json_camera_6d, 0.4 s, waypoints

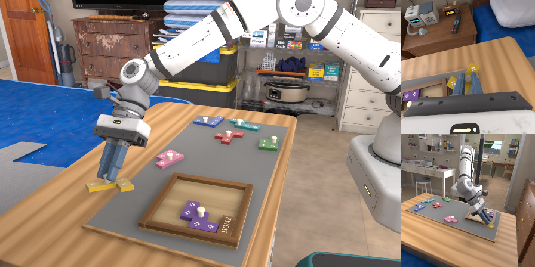R -192 84 678, -25 93 -27, -90 -12 42, 14. Camera 462, 0 -91 -42
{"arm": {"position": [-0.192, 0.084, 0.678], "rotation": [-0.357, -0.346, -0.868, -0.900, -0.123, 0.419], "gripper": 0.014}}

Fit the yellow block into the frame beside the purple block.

{"arm": {"position": [-0.170, 0.073, 0.676], "rotation": [-0.611, -0.483, -0.627, -0.631, -0.180, 0.754], "gripper": 0.000}}
